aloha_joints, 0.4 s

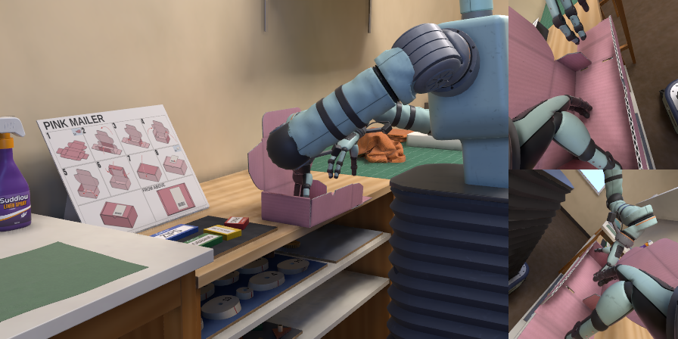R joints 25 48 -21 110 107 -86 -21, 410 -178 843, 2 9 -100, 13 99 9, 81, tips 12 -10 103, 18 88 104, 3 90 104. L joints 57 27 -62 96 77 -97 48, 429 21 791, -17 34 -93, -57 73 37, 81, tips 13 10 103, 18 -91 102, 4 -85 105. Torso joints 240. Base. Camera -342 1461 1196, 52 -83 -19, -85 -53 0
[0.996, 0.464, -1.074, 1.678, 1.336, -1.686, 0.838, 1.00, 0.013, 0.010, 0.103, 0.018, -0.091, 0.102, 0.004, -0.085, 0.105, 0.435, 0.831, -0.372, 1.928, 1.865, -1.509, -0.372, 1.00, 0.012, -0.010, 0.103, 0.018, 0.088, 0.104, 0.003, 0.090, 0.104, 0.240, 0.000, 0.000, 0.000]

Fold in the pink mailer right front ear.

[0.999, 0.443, -1.091, 1.623, 1.359, -1.695, 0.820, 1.00, 0.013, 0.010, 0.103, 0.017, -0.079, 0.106, 0.006, -0.110, 0.099, 0.169, 0.956, -0.233, 2.126, 1.915, -1.469, -0.433, 1.00, 0.012, -0.010, 0.103, 0.018, 0.089, 0.104, 0.003, 0.089, 0.105, 0.239, 0.000, 0.000, 0.000]
